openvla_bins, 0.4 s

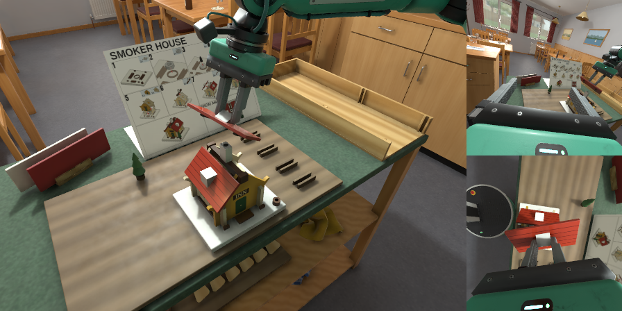R -10 -82 539, -23 83 51, -79 -47 40, 27. L -257 96 210, -23 -57 79, 97 -21 12, 110. Base. Camera 525, -1 -77 -64

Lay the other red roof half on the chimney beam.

154 163 162 103 160 160 43 128 128 128 128 128 128 255 128 128 128
